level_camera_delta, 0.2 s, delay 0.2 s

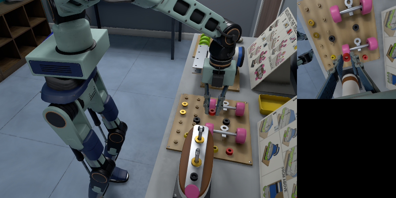R 202 550 615, 1 100 0, 96 -1 -27, 23. Base. Camera 684, -3 63 78, 100 4 0

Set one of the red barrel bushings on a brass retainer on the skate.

R473427431500500501478 B500500500
